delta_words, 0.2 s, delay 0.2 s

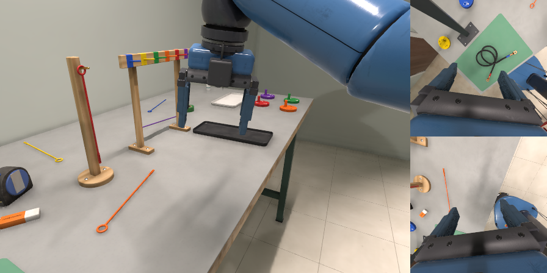R 14 145 404, -10 99 11, 99 10 -6, 94. L -319 38 41, -18 97 15, 98 16 11, 94. Base. Camera 327, 0 39 92, 100 0 0

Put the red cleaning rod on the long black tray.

R right 0 L right 0 B478422528
